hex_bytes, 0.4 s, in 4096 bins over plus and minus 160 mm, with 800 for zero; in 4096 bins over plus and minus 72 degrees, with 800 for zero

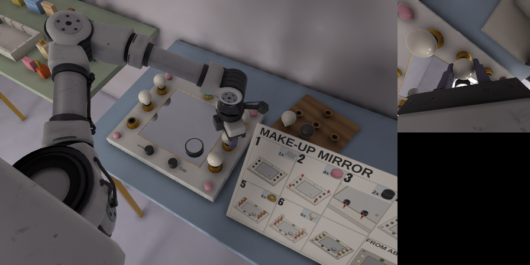R 51 706 444, 1 100 0, 29 0 -96, 44. Base. Camera 787, -5 83 55, 100 6 0

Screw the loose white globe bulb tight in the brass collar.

8008008008018007F670C800800800
